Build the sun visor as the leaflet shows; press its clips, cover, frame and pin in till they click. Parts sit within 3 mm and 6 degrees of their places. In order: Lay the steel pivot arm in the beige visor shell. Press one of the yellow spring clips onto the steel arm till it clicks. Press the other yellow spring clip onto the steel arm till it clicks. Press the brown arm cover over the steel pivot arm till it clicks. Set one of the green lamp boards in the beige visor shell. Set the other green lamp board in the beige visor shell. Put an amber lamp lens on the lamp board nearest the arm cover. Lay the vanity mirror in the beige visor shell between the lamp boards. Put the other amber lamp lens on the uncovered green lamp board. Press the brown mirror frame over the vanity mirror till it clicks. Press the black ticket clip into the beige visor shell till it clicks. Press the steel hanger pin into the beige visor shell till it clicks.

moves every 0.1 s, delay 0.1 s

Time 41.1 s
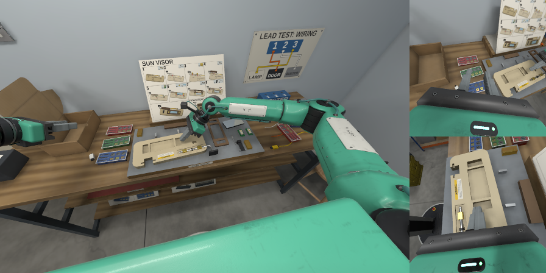C548 R474624359441579484475501597000e594573339 L389583334518559579597500477030e342557206 E488548

R493500542505502482500e455476515
R492500541505502482500e450478513
R493499541505502482500e450480509
R493498539505502483500e449484506
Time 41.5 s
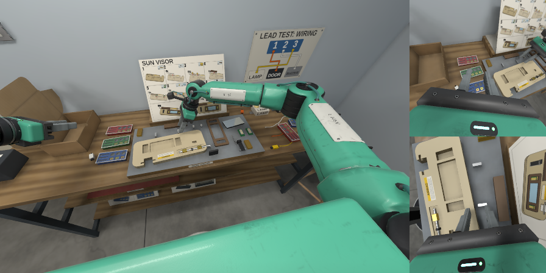C548 R471624375461592490477501597034e580565343 L389583334518559579597500477030e342557206 E488548

R495498531504502486500
R497499523503501490500
R499501512502501494500
R501503503
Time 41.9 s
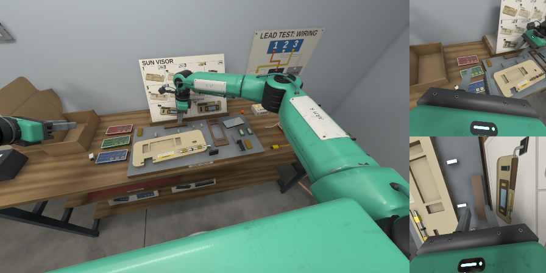C548 R468623388479598495480501598034e561560345 L389583334518559579597500477030e342557206 E488548

R502504500
R501503499
R500502499 L501499499
hold
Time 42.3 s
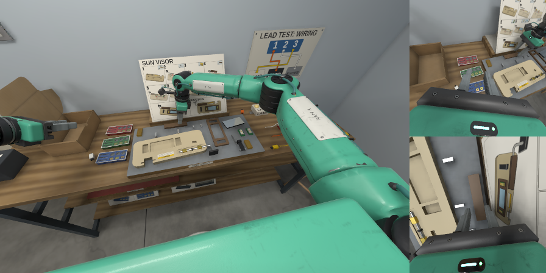C548 R468625388479598495480501598034e560560345 L389583334518559579597500477030e342557206 E488548

hold
hold
R502499499
hold
hold
